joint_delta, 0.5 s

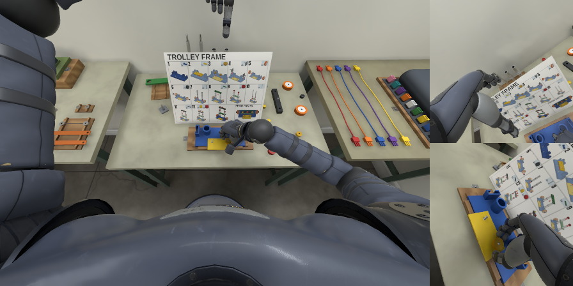R joints 26 36 -56 123 26 -71 28, 416 -60 44, 0 0 -100, 79 61 0, 30, tips 15 24 124, 24 69 125, 6 69 125, -9 40 63, -21 39 56. L joints 108 12 -77 87 71 -97 72, 556 -26 424, 0 0 -100, -100 0 0, 96, tips 15 12 123, 21 -106 124, 4 -106 125, -13 -107 122, -28 -104 102. Torso joints 642. Base. Head 0 63. Camera 113 0 613, 45 0 -89, 0 -100 0

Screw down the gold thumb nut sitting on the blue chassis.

R625549438401867616053494t500502500i500499500m500499500r499500503l500501503 B500500500
